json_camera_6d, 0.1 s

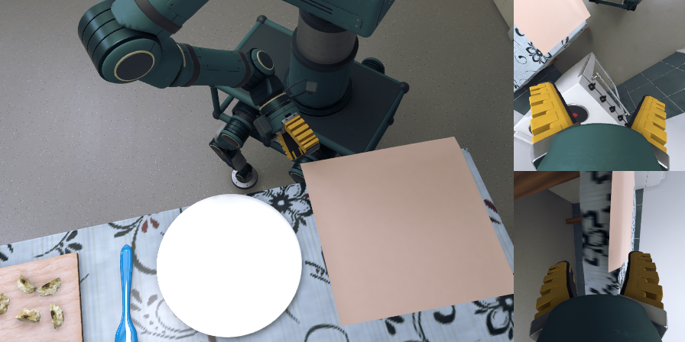R 96 -40 965, 53 85 0, 20 -12 -97, 69. L 549 -229 584, 1 43 90, 54 -76 36, 87. Camera 839, -1 -43 -90
{"right": {"position": [0.096, -0.040, 0.965], "rotation": [0.826, -0.511, 0.237, 0.202, -0.124, -0.971], "gripper": 0.069}, "left": {"position": [0.549, -0.229, 0.584], "rotation": [-0.845, -0.478, 0.240, 0.535, -0.764, 0.360], "gripper": 0.087}}

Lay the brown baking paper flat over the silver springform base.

{"right": {"position": [0.101, -0.034, 0.962], "rotation": [0.827, -0.510, 0.237, 0.204, -0.121, -0.971], "gripper": 0.068}, "left": {"position": [0.549, -0.228, 0.584], "rotation": [-0.845, -0.478, 0.240, 0.535, -0.764, 0.360], "gripper": 0.087}}
